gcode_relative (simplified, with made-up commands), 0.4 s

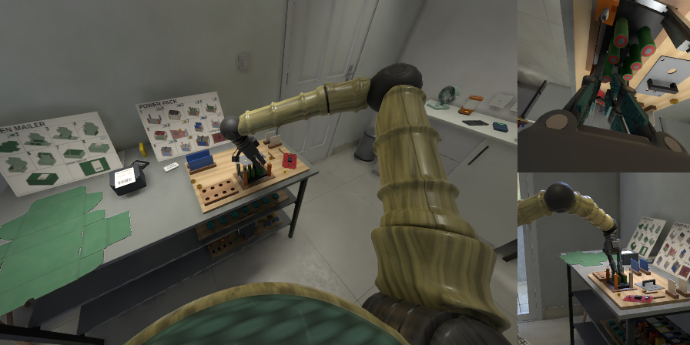R 734 -201 112, 11 -48 -87, 98 21 1, 16. Camera 130 -24 618, 71 -21 -67, -28 -96 0

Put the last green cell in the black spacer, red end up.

G91 G1 X0.0 Y-0.5 Z-11.5 A0.0 B0.0 C0.0 S0.0
